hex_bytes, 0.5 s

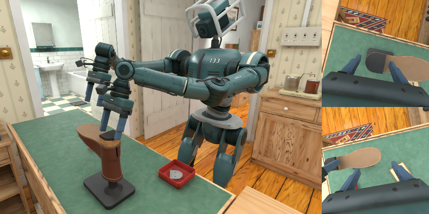R -277 229 742, -24 93 -28, -73 2 69, 89. L -170 285 572, -26 93 -27, -72 0 70, 79. Base. Camera 1335, 0 33 95, 100 0 0

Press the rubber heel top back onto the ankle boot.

80080080080080080030B7206724897FB80B7FF14C800800800
